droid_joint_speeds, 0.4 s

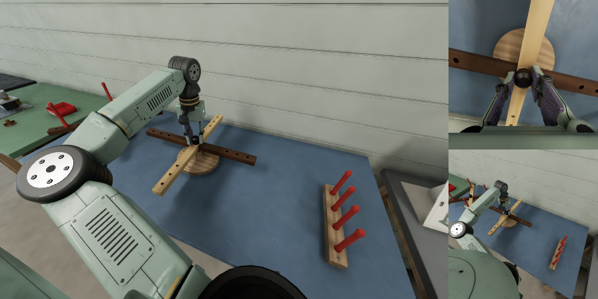R joints -85 103 77 90 76 102 158, 644 326 115, 1 -1 -100, -23 97 -1, 30. Torso joints 587. Base. Head 23 42. Camera 233 33 503, 68 29 -67, 39 -92 0

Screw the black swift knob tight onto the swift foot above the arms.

[0.00, 0.00, 0.00, 0.00, 0.00, 0.00, 0.03, 0.80, 0.000, 0.000, 0.000, 0.000, 0.00, 0.00]
